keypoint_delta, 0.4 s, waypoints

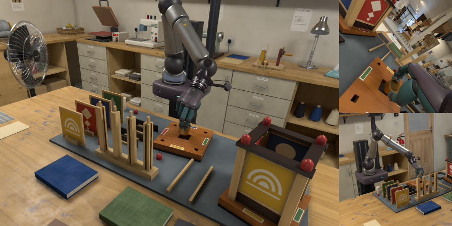R 81 405 743, -23 97 -9, -37 -17 -91, 33, tips 15 23 124, 23 71 125, 6 70 125, -10 43 56, -22 42 51. Base. Camera 493, 2 44 90, 100 -5 0

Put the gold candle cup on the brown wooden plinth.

R504501496493497484505502511t501513497i499493499m500494498r500500500l500500500 B500500500
